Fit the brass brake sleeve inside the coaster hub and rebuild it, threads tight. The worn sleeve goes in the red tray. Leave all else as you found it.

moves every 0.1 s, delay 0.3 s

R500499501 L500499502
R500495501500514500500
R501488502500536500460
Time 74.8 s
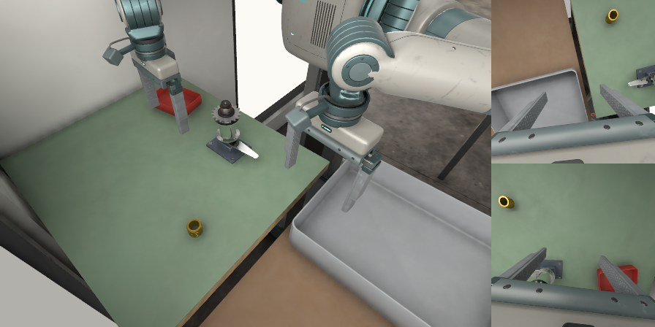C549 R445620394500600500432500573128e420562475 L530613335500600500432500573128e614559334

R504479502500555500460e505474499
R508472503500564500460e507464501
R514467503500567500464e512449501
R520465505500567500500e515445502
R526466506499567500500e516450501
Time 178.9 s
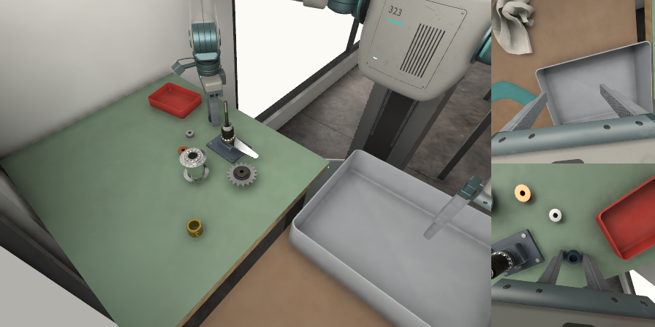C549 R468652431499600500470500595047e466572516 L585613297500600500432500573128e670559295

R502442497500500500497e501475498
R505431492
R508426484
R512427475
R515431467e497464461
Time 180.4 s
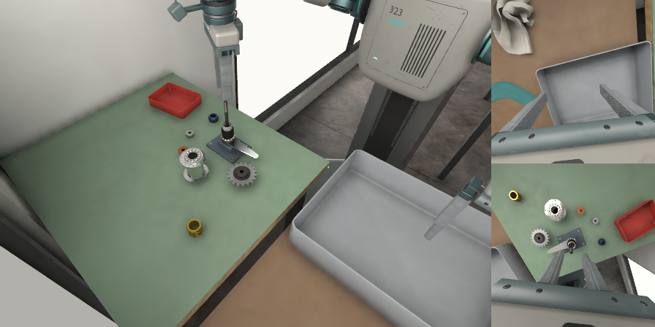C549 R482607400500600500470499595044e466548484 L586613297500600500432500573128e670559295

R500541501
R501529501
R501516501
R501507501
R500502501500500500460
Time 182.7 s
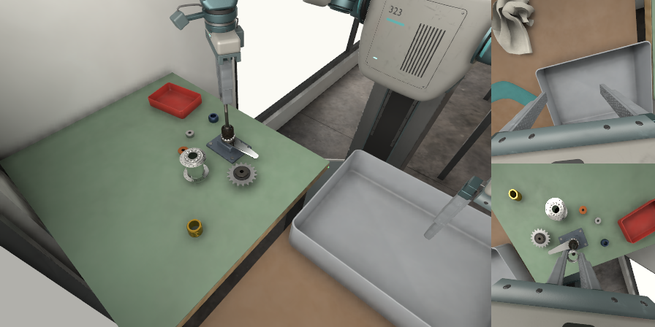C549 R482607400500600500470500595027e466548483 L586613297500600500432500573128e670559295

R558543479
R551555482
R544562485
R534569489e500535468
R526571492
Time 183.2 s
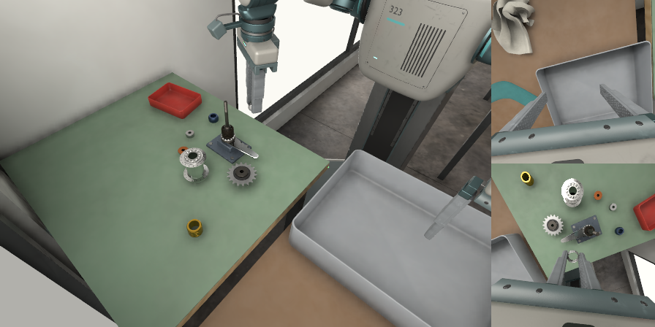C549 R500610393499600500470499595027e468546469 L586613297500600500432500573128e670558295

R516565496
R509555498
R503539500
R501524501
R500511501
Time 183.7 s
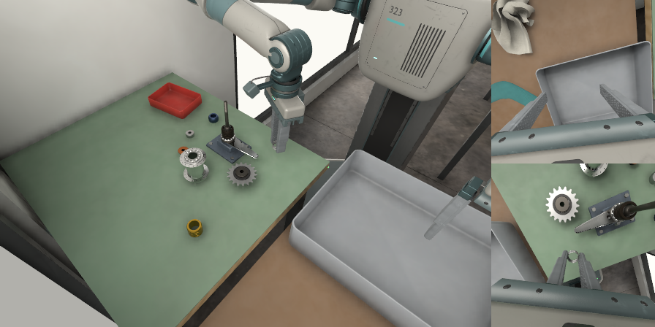C549 R516638387500600501470499595027e468560455 L586613297500600500432500573128e670559295

hold
hold
hold
R500500501500500500514
hold
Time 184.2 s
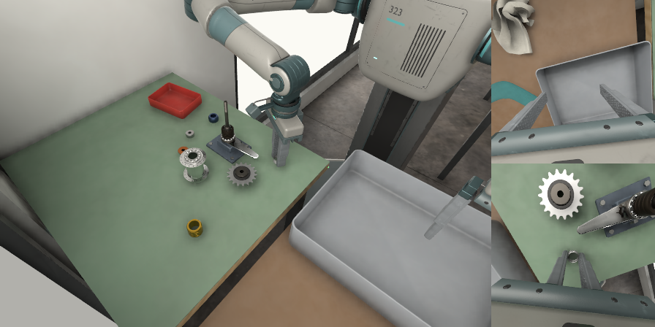C549 R517652387500600500470500595027e468568454 L586613297500600500432500573128e670558295

hold
hold
R500496502499500500510
R500483502
R499466502
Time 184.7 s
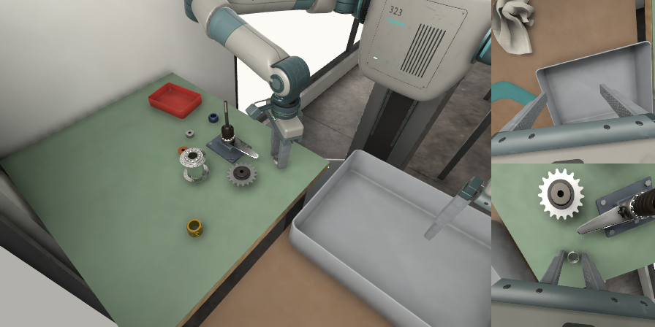C549 R517652386500600500470500595041e468568453 L586613297500600500432500573128e670559295

R495444503e501467509
R490430505e502456515
R480422509
R470423513
R459429518
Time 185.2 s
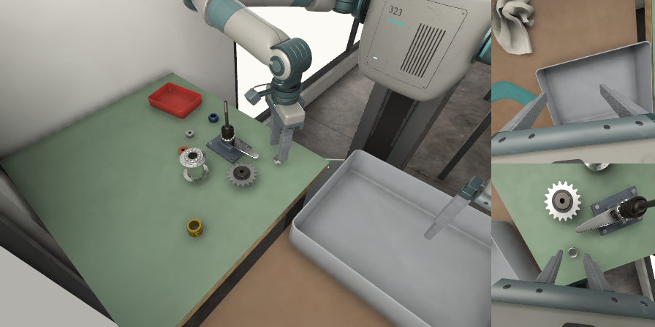C549 R516640387500600499470501595051e468562455 L586613297500600500432500573128e670558295

R449438521
R440451525
R437464526e497494540
R446485523e497501532
R461505517
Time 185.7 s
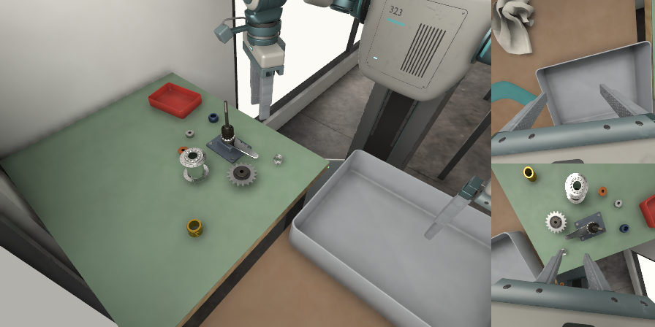C549 R501609393500600499470501595051e468546470 L586613297500600500432500573128e670559295

R479528510
R490544505
R498554502
R500557501e494528498
R501556501e495527498
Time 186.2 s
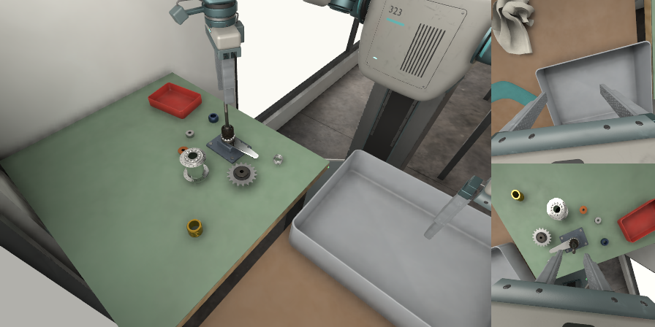C549 R482608400500600499470501595051e466547483 L586613297500600500432500573128e670559295

R501552501e496525497
R501540501
R500526501
R500513501
R501505501500500500460
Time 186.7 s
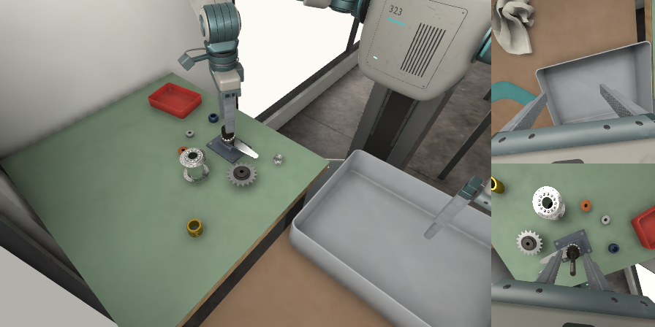C549 R482632400500600500470500595051e463559483 L586613297500600500432500573128e670558295

R501501501500500500460
R501500501500500500460
R500499501500500500490
R500499501500500500490
R500499501500500500490
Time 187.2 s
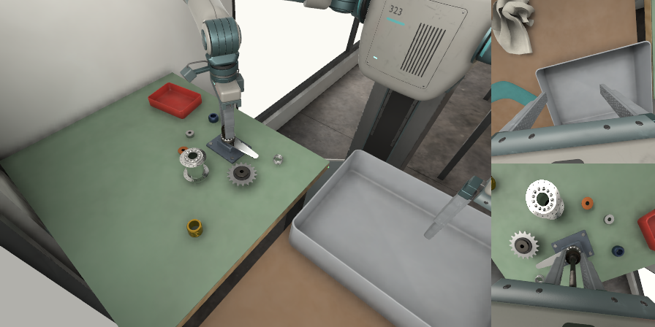C549 R482637400500600500470500595034e463563483 L586613297500600500432500573128e670558295

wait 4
R501488501
R501476501
R501465500
R501461501
R501459501
R500459501e504479499
R500459501e504479499
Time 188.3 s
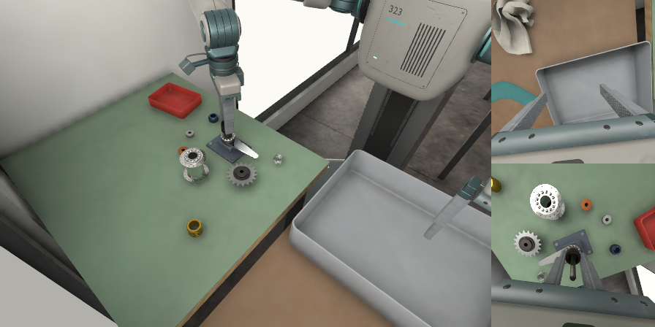C549 R482633400500600500470500595034e463560483 L585613297500600500432500573128e670558295

R500460501e505478497
R500461502
R498464504
R488471516
R475480529
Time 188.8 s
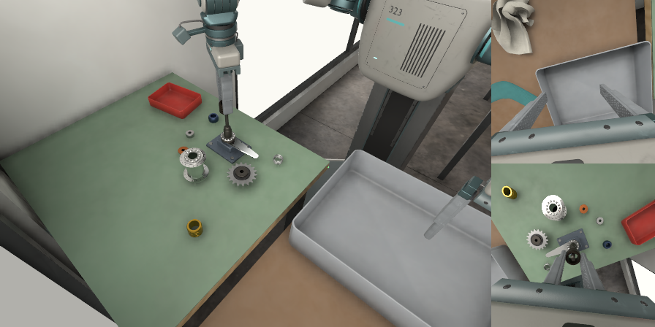C549 R482614400500600500470500595034e465551484 L586613297500600500432500573128e670558295

R462491546
R454501555e501512553
R449509561e503516556
R448516561e505519555
R449522559e506522550
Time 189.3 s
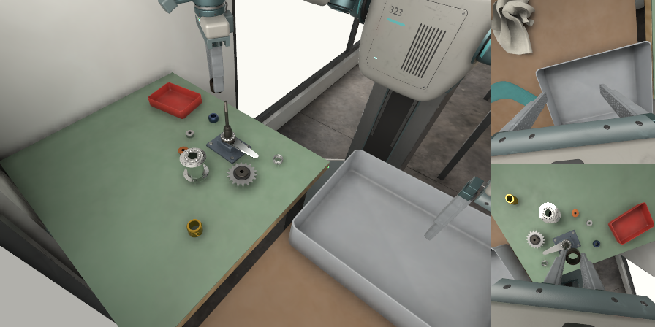C549 R475603408500600500470500595034e466548492 L586613297500600500432500573128e670559295

R451527557e507524545
R454534555e508523540
R456541552
R463551545
R470556537
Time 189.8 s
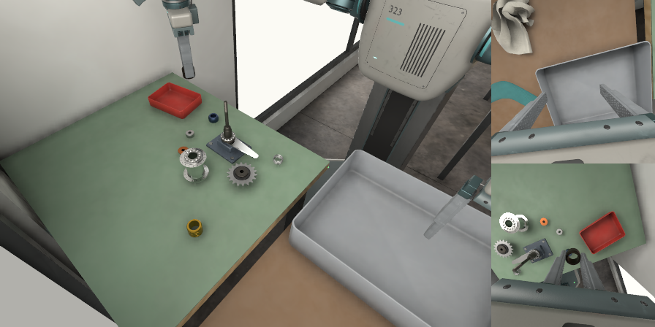C549 R454609431501600499470501595034e468556516 L586613297500600500432500573128e670558295

R481554524
R490544512
R497526504
hold
R501501500
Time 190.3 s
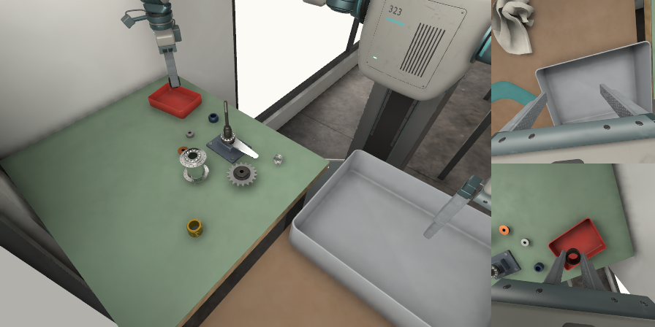C549 R436632451501600500470500595034e471567529 L585613297500600500432500573128e670559295

hold
hold
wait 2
R502498499
hold
hold
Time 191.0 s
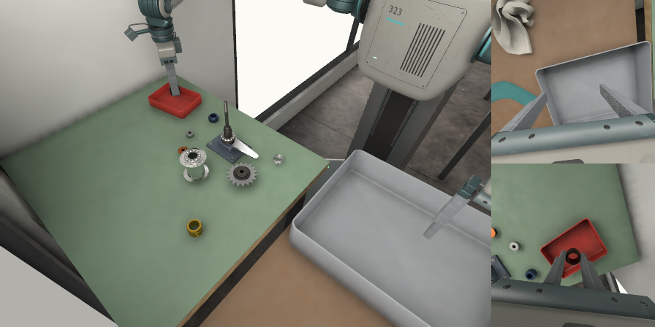C549 R435639452500600500470500595034e471569530 L585613297500600500432500573128e670558295

hold
hold
R501508500
R501518500
R501524501
R501523501e499505498
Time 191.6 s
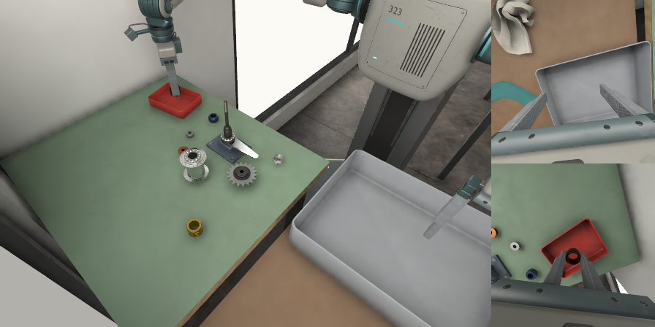C549 R436639452500600500470500595034e471569530 L585613297500600500432500573128e670558295

R501517501e499503498
R501512501e499500497
Re499502498
hold
hold
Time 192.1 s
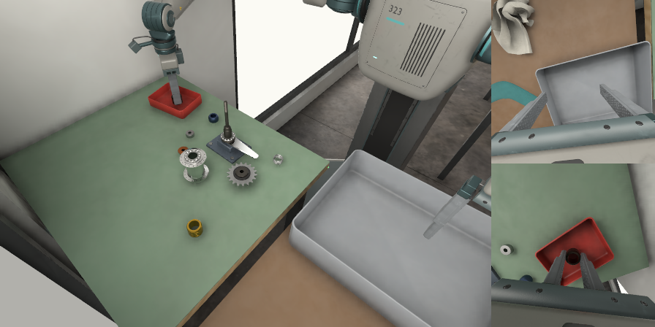C549 R436648452500600500470500595034e471571529 L585613297500600500432500573128e670558295

hold
hold
R501500500500500500514
hold
hold
hold
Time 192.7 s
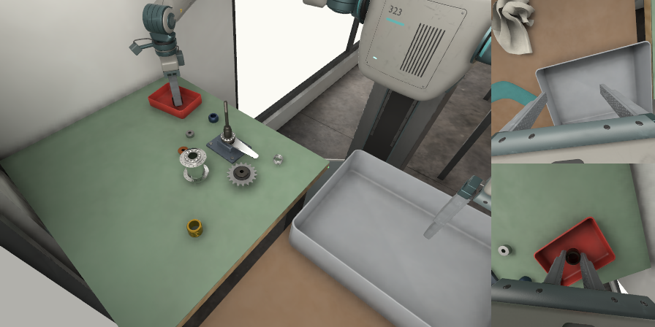C549 R436649452500600500470500595034e471572529 L585613297500600500432500573128e670559295

R501491501500500501518
R501478501
R501464498
R503455493
R506454478
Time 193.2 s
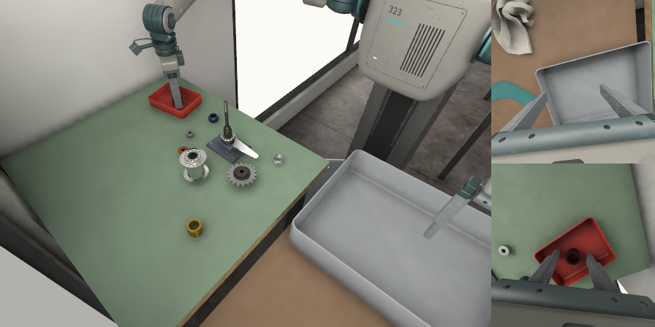C549 R436649452500600500470500595066e471572529 L585613297500600500432500573128e670559295

R511459459e488482465
R515467441e484481449
R518475430e483482437
R519483425e485485432
R520488424e488489429
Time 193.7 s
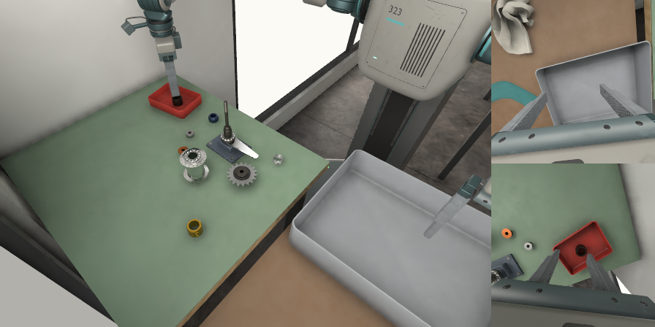C549 R438631443499600500470500595066e469567525 L586612297500600500432500573128e670559295

R520492424e492491429
R520495424e496493427
R520497423499500500500
R519499423
R519501423
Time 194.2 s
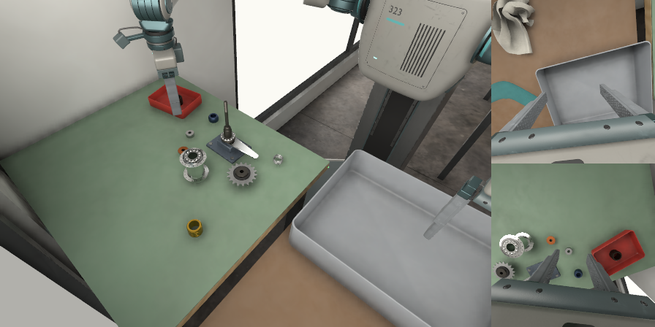C549 R446625411499600500470499595066e464560497 L585613297500600500432500573128e670558295

R519504424
R520507424
R519509424
R519511425
R518515426
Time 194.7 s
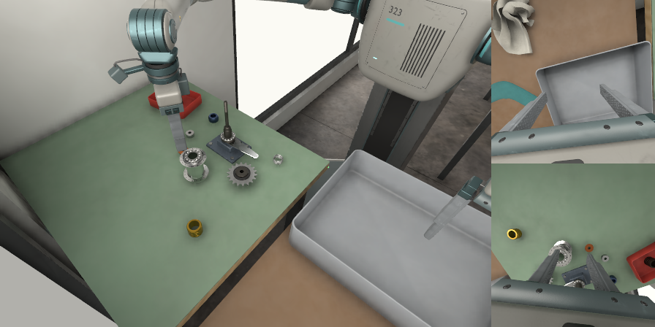C549 R453625380500600500470500595066e466559465 L586613297500600500432500573128e670559295

R518520428
R517528431
R514533445
R509535465
R503528484
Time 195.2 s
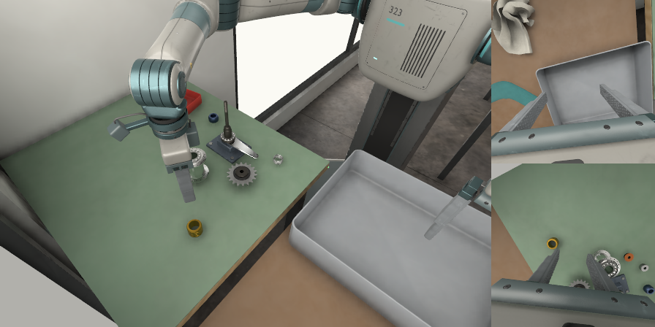C549 R462632344500600501470500595066e479563431 L586613297500600500432500573128e670559295

R499517496
hold
hold
hold
hold
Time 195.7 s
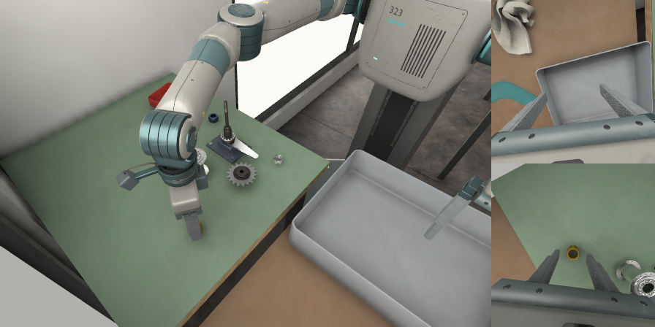C549 R465644332500600500470500595066e492572413 L586613297500600500432500573128e670558295

hold
R500499503
R500499504
hold
hold
hold
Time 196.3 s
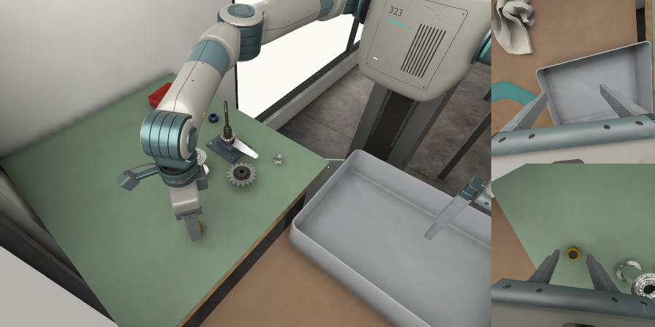C549 R465644332499600500470500595066e492572413 L586613297500600500432500573128e670559295

R501507501
R501514500
R501518501
R500513501
R501507502
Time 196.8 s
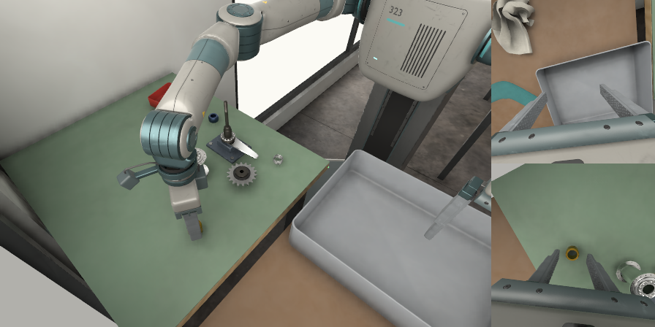C549 R465644332499600500470500595066e492573414 L586613297500600500432500573128e670558295

R501503502
hold
hold
R500499502500500500460
R500499502500500500460
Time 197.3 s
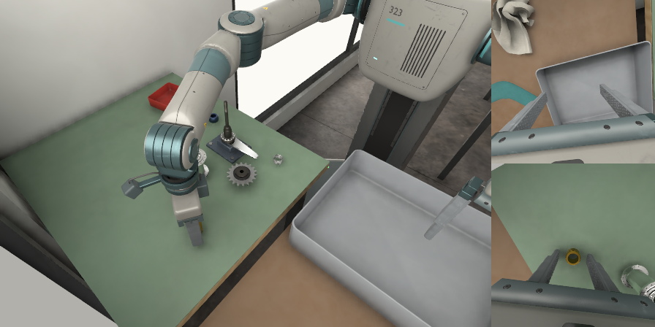C549 R465650331500600500470500595066e492576413 L586613297500600500432500573128e670558295

R501499502500500500460
R501499502500500500467
hold
hold
hold
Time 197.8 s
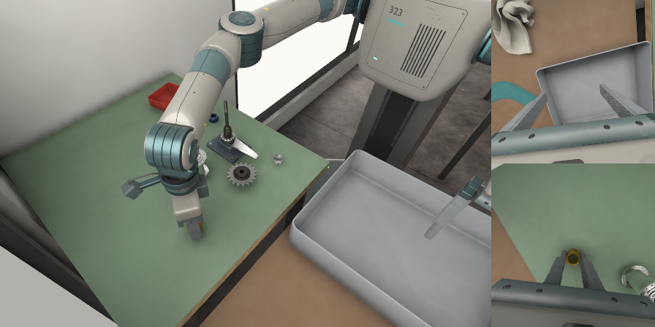C549 R465650331499600500470500595033e493576413 L586613297500600500432500573128e670558295

hold
R501483503
R501466505
R503443513
R506431524e481459526
R510428539e472454542
R512432551
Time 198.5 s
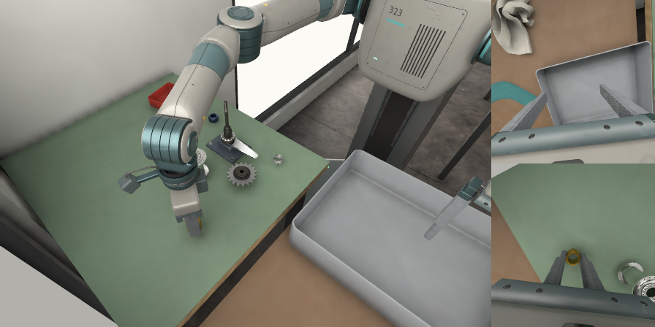C549 R465644332499600500470500595033e492574413 L586613297500600500432500573128e670559295

R515442562
R516449568
R518458574
R519464578
R520472581
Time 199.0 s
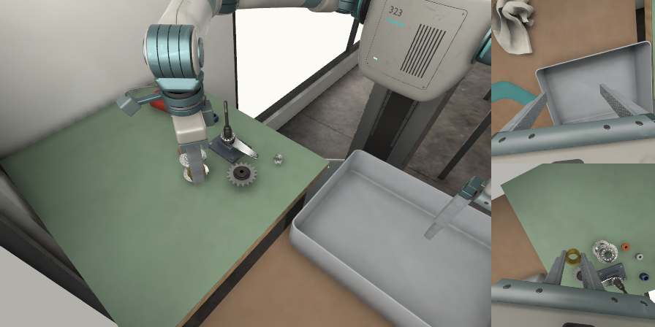C549 R470616350498600499470500595033e479555433 L586613297500600500432500573128e670559295

R520479582e484489572
R520489580
R518498572
R513510553
R508516531
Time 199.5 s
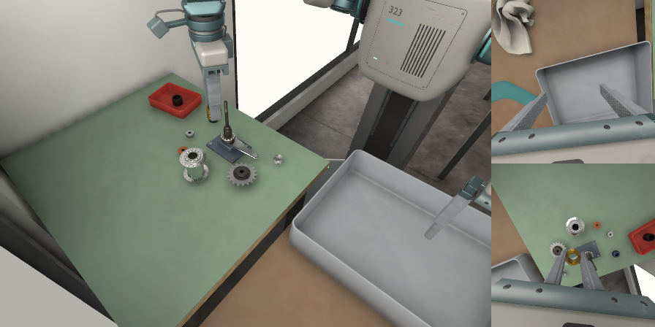C549 R477603383498600499470501595033e469547464 L586613297500600500432500573128e670559295

R504515513
hold
R501502502
hold
hold
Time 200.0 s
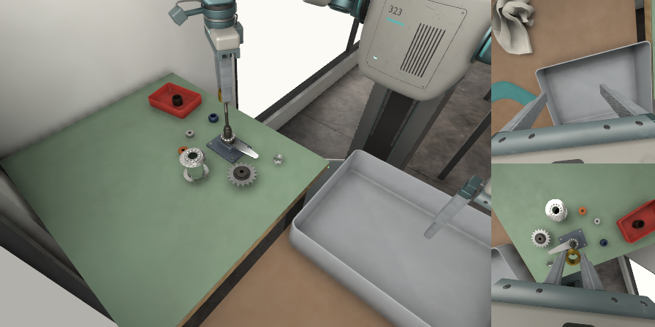C549 R482607400500600500470500595033e466549483 L585613297500600500432500573128e670559295

R500511501
R500523501
R500534501e496517501
R500537501e496518501
R501539501e496519500
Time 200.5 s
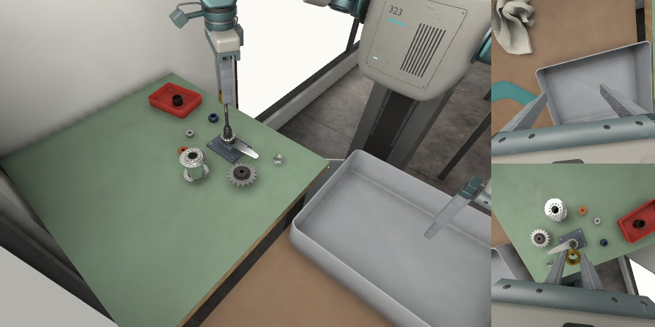C549 R482609400499600500470500595033e465549483 L586613297500600500432500573128e670558295

R501539501e496520500
R501540501e497520498
R500538501
R500531501
R501522501
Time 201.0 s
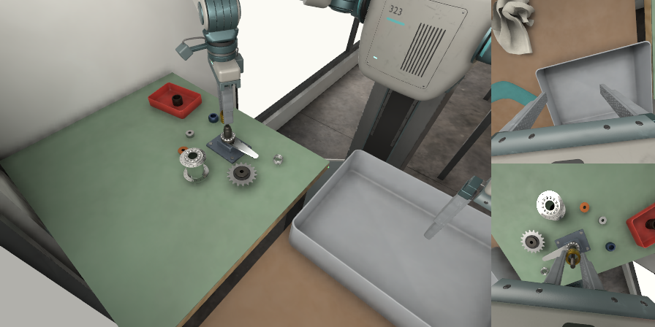C549 R482624400500600500470500595033e464557483 L586613297500600500432500573128e670558295

R501512501
hold
hold
hold
R500500501500500500515
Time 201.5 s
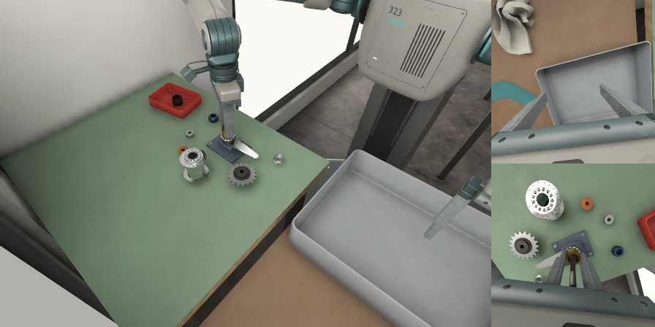C549 R482637400500600500470500595033e463563483 L586613297500600500432500573128e670559295

hold
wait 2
R501492501
R501479501
R501465501
R500455501
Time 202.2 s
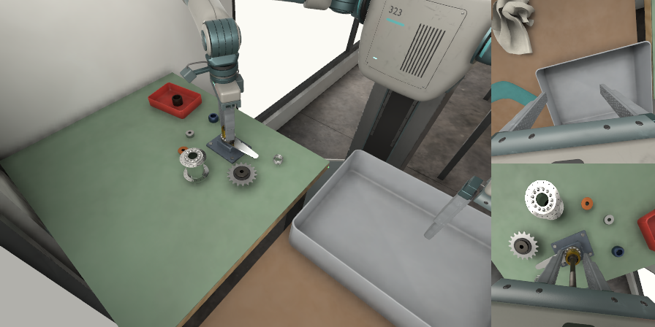C549 R481638400500600500470500595048e463564483 L586613297500600500432500573128e670559295

R500449501e504474500
R501446501
R501447502500500500506
R501450501
R507458498
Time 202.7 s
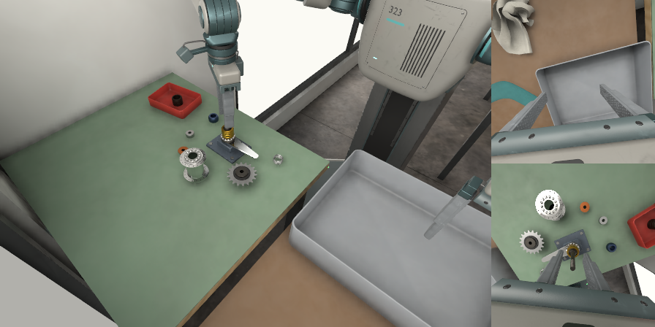C549 R482626400499600500470500595048e464557484 L586613297500600500432500573128e670559295

R518471494
R534490488e504488478
R549508482e504494469
R557526479e504501461
R558539479e503511458
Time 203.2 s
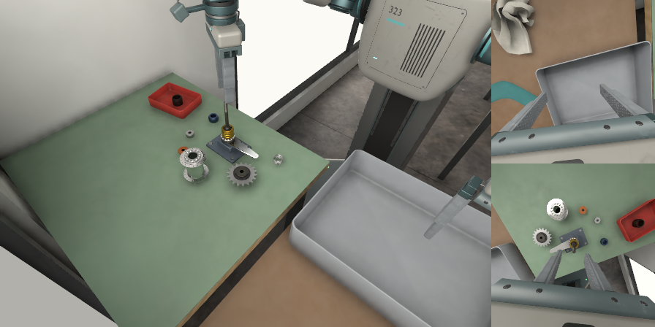C549 R483605400500600500470500595054e466547482 L586613297500600500432500573128e670559295

R552549481e502519458
R545557484e502526460
R536564488e501533465
R527568491e500538472
R518563495e499539480
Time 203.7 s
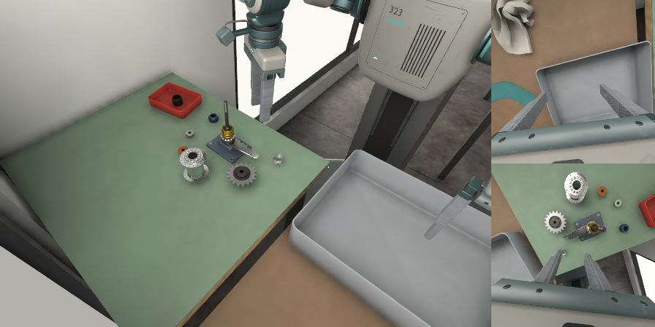C549 R506615391499600500470499595054e468548467 L586613297500600500432500573128e670559295

R510552498e498533489
R504535500
R501518502
hold
R500500501
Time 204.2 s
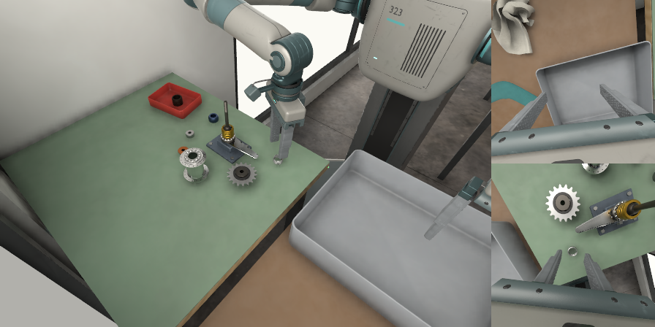C549 R517642386499600500470500595054e468562455 L586613297500600500432500573128e670558295

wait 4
R500499501
hold
hold
R500506501
R500512501
R500515501
